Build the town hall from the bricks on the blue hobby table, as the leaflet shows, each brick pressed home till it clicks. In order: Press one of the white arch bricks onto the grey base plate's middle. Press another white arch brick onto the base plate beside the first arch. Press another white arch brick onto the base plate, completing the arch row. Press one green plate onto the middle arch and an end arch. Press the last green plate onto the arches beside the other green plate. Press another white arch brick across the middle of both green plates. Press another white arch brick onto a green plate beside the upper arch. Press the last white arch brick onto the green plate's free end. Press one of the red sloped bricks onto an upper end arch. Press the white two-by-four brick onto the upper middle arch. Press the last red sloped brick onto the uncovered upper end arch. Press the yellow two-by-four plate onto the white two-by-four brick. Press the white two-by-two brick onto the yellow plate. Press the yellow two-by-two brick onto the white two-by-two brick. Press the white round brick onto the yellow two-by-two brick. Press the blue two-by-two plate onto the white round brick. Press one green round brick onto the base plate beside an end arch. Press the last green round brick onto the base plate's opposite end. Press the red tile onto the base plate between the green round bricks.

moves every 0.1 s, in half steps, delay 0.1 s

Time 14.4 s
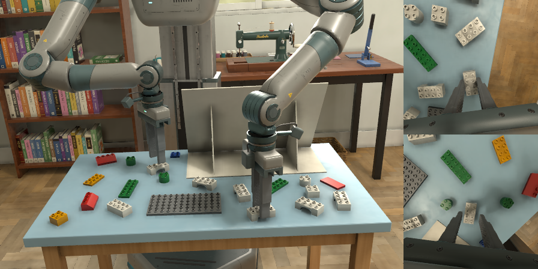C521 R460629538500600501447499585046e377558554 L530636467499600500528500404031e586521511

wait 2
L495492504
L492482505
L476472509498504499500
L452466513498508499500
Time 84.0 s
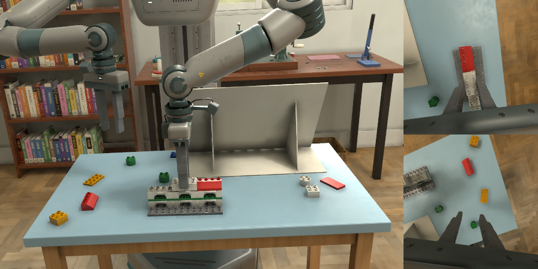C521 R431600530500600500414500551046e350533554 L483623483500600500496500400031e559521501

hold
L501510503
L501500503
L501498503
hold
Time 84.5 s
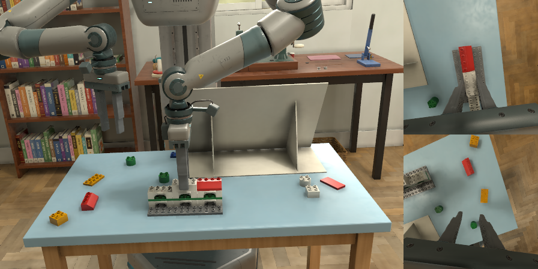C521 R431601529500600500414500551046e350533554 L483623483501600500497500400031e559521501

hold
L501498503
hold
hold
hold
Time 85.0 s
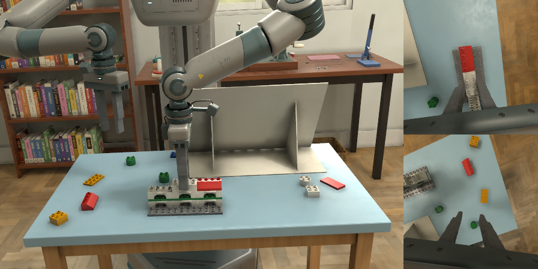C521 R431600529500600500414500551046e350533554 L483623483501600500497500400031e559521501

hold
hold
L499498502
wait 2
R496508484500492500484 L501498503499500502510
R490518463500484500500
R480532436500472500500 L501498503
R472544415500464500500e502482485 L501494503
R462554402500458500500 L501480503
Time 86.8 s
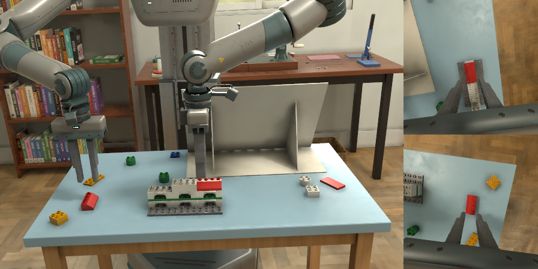C521 R417626494500600501400500500030e357533547 L500614484500600499496499400046e579513505

L647494505
R498504496 L647500505
L646508507501502498500
L644522510
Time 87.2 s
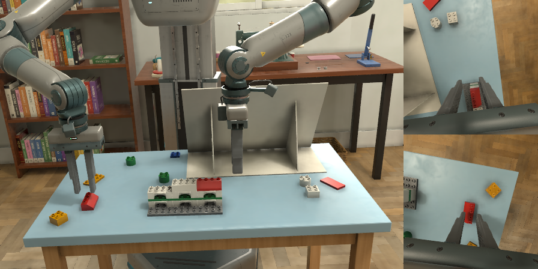C521 R416629491500600500400500498030e358533547 L523613484499600499496499400046e597508514

L641536515
L638546519e572498563
L635552524e566498561
L630550525e558498559
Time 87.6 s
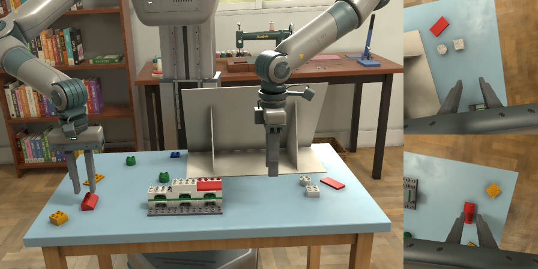C521 R416629491500600500400500498030e358533547 L545619486500600500495500400046e610508524

L623550526500502500500e549500554
L601540522
L577532516
L547518512
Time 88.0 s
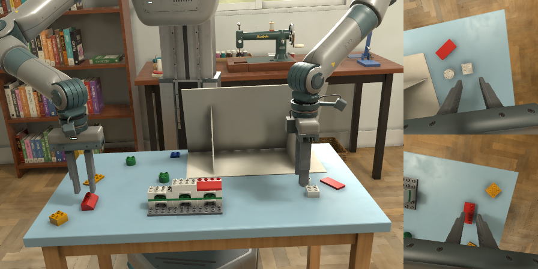C521 R416629491500600500400500498030e358533547 L564627489500600500494500400046e617507532

hold
hold
hold
L499498502
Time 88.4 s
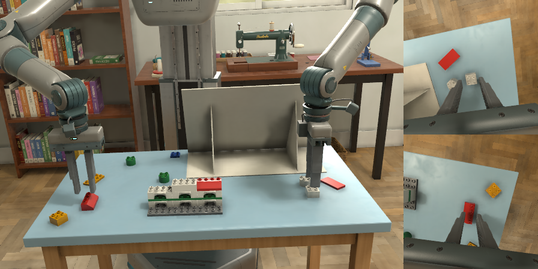C521 R416629491500600500400500498030e358533547 L568629490500600500494500400046e618507534

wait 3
R498498503 L496498502
hold
hold
R496500502 L496496502
hold
hold
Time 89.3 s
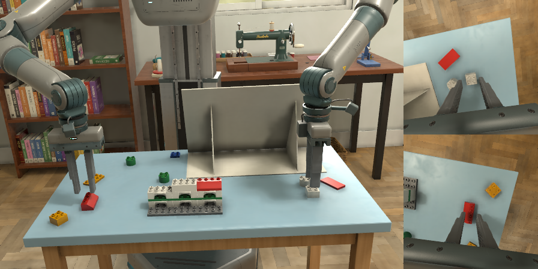C521 R416629491500600500400500498030e358533547 L568629490500600500494500400046e618507533

R499498502
L499498502
R499504502500500500488
R500514500
R500522500 L499498502
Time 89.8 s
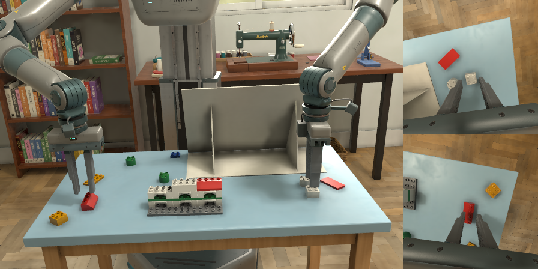C521 R416629491500600500400500498017e358534547 L568629490500600500494500400046e618507533

R500524500
R500518500
hold
R499504502500500500495
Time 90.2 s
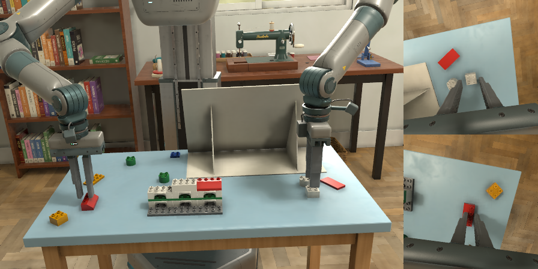C521 R416633491500600500400500498018e360535547 L568629490500600500494500400046e618507533

hold
hold
hold
R499500502
R499504502
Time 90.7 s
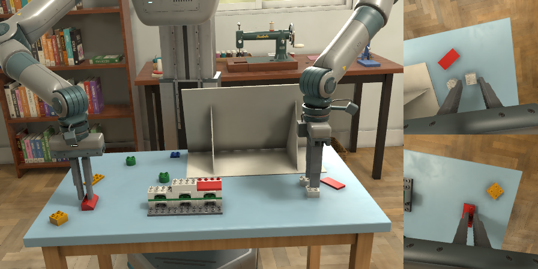C521 R416633491500600501400500498013e360536547 L568629490500600500494500400046e618507533

R499506502
hold
R499502502498500499487
hold
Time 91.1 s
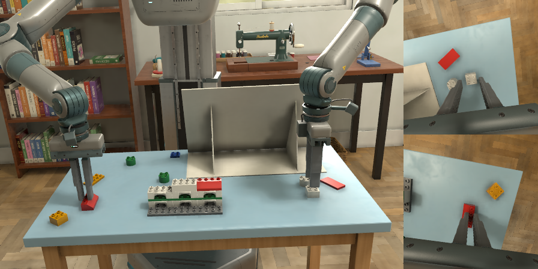C521 R416634490500600500400500498009e360536547 L568629490500600500494500400046e618507533

hold
hold
R499502502500500500500
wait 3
R501496503500502500500
R505484503500508500500
R520470503500522500500
R539458501500540500500
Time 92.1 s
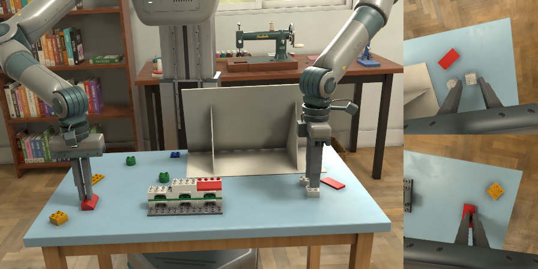C521 R417633490500600500400500500009e360536547 L568629490500600500494500400046e618508533

R561450500500560500500
R578442499500576500500e541502471
R586438497500588500500
R590434494500592500500
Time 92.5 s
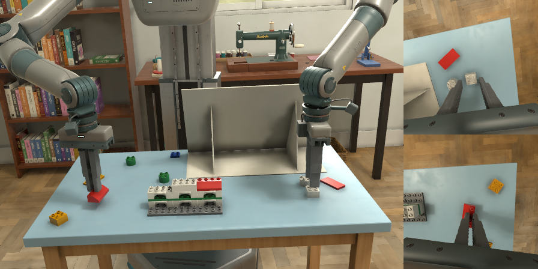C521 R426625490500600500405500532009e365536543 L568629490500600500494500400046e618507533

R594438492500594500500
R600444490500594500500
R604456491500596500500
R608470491500596500500
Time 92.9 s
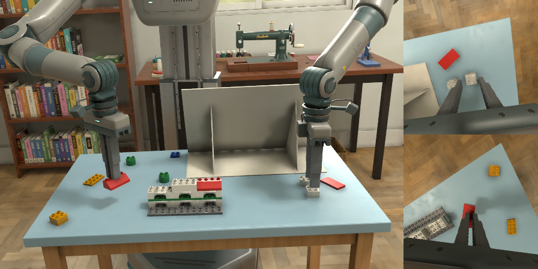C521 R441616488500600500433500574009e375538539 L568629490500600500494500400046e618507533

R608482491500594500500
R607492493500592500500
R596496493499582502500
R579500497498566499500
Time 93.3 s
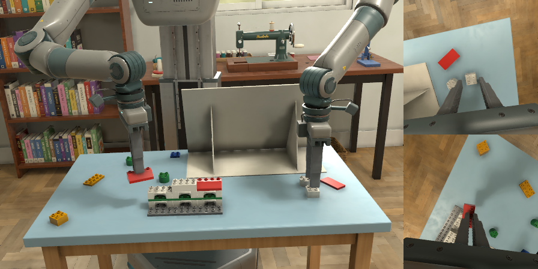C521 R458613487500600501477499597009e390543535 L568629490500600500494500400046e618507533

R553500497497546501500
R529498499498526499500
hold
hold
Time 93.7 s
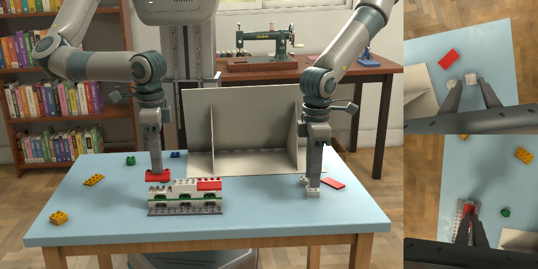C521 R467613486500600500502500600009e397545535 L568629490500600500494500400046e618507533

hold
hold
R498506503
R496516502
R496522502
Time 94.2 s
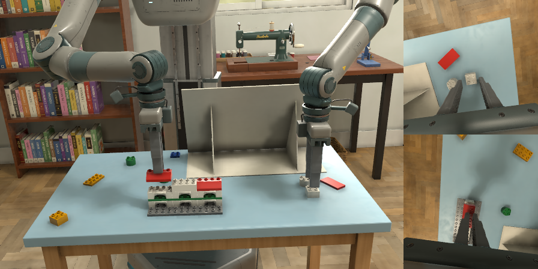C521 R467614486500600500503500600009e397545535 L568629490500600500494500400046e618507533

R497524501
R499520502
R501518503
R501516503
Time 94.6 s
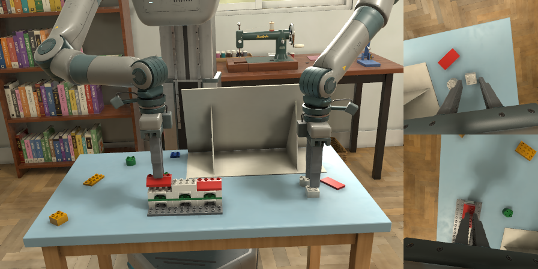C521 R467618486500600500503500600009e398547536 L568629490500600500494500400046e618507533

R501514503
R499518502
R499522502
R499524502
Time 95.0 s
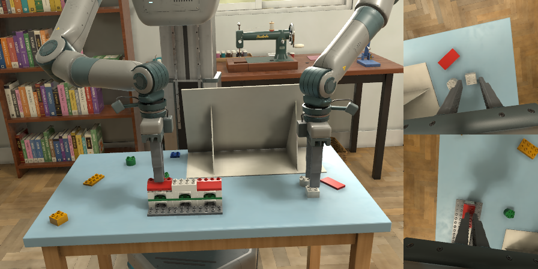C521 R467620486500600500503500600009e399547536 L568629490500600500494500400046e618507533

R499528502
R499528502503500499500
R497522501504500500500
R499512502
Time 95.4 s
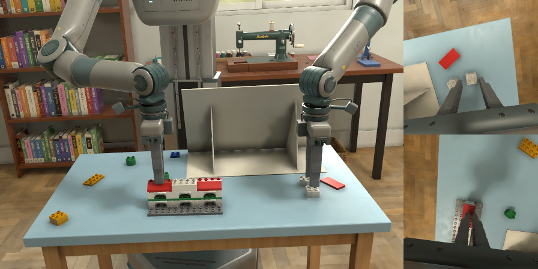C521 R467621486500600500503500600009e400547536 L568629490500600500494500400046e618508533

R498502503500500500500
R498500503
hold
hold
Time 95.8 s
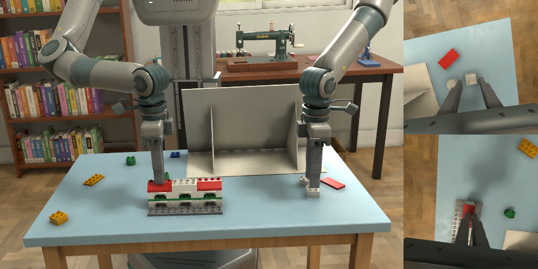C521 R467621486500600501503499600009e399548536 L568629490500600500494500400046e618508533

hold
hold
hold
R498498503
R498498503500500500510
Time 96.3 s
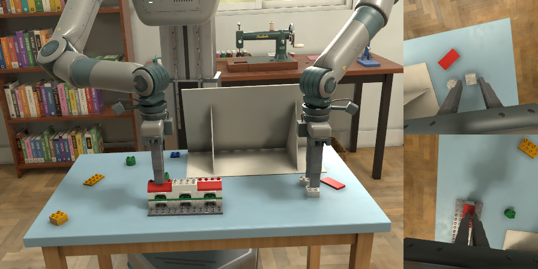C521 R467621486500600501503499600009e399548536 L568629490500600500494500400046e618507533

R498496503
hold
hold
hold
hold
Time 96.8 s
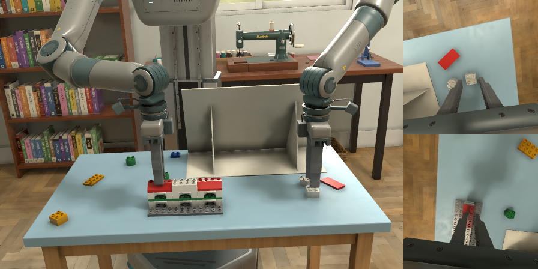C521 R467621486500600501503499600019e399548536 L568629490500600500494500400046e618507533

R499494502
R494486506500498500500
R487478511500494500500
R466472526500480500500
R443470543498466499527
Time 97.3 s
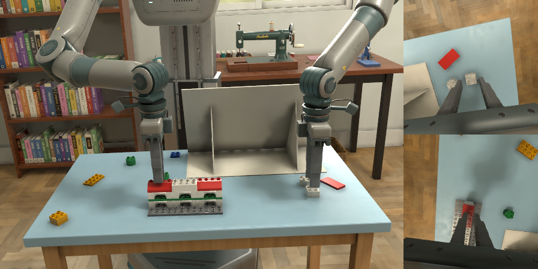C521 R466619486500600501502499600019e396547536 L568629490500600500494500400046e618507533

R416470561500450500500
R396474575500438500500e376476530
R383486581500432500500e368472539
R377500582501428498500
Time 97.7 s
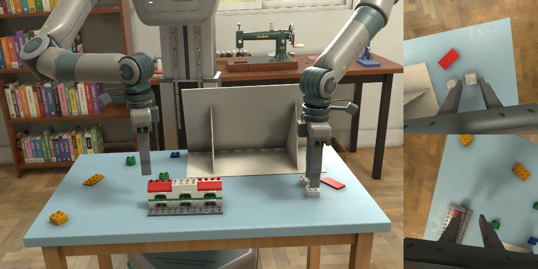C521 R454615495500600500475500597046e378544541 L568629490500600500494500400046e618508533

R377518582503426499500
R378534580503426499500
R382544582502426501500
R385550585500428500500
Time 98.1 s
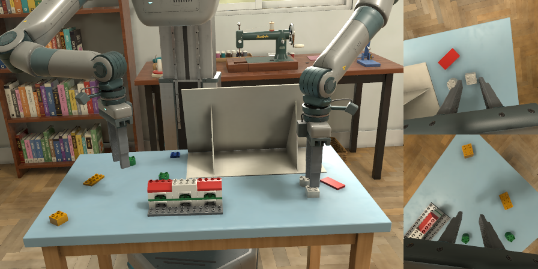C521 R435618508500600500439500580046e359541551 L568629490500600500494500400046e618508533

R392550584500430500500
R401548582500434500500e417476571
R419540572500446500500e434476558
R439530559501462498500
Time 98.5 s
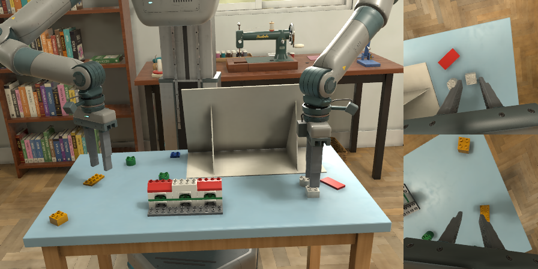C521 R418625520500600500414500551046e345537563 L568629490500600500494500400046e618508533

R462518535
R481510519502490501500
hold
hold
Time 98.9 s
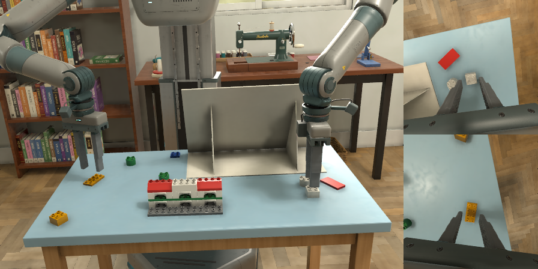C521 R412629526500600500408500540046e342536566 L568629490500600500494500400046e618508533

R499498502500500500500
hold
R499500502498500499488
R500518500
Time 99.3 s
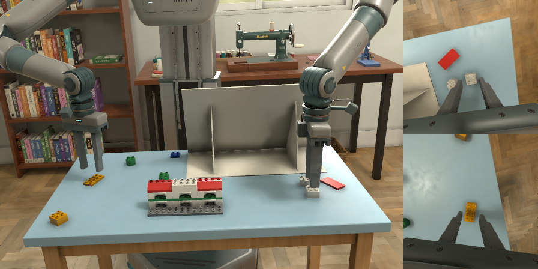C521 R412629526500600500408500540046e342536567 L568629490500600500494500400046e618508533

R501534498500502500500
R501544498
R498540499
R500528500
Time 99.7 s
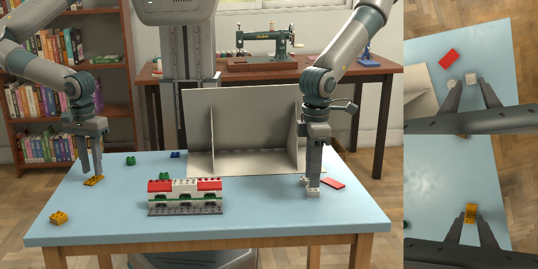C521 R412634526500600500409500541034e344539567 L568629490500600500494500400046e618508533

R499514502498500499494
hold
hold
R499498502500500500500
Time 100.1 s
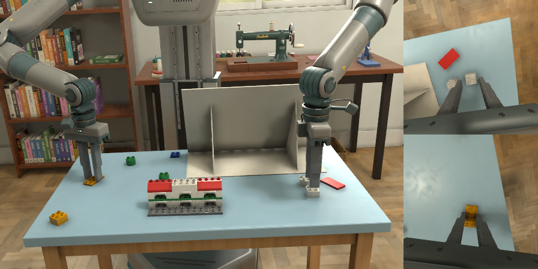C521 R412637526500600500409500541028e344540567 L568629490500600500494500400046e618508533

hold
R500502500
R500506500
hold
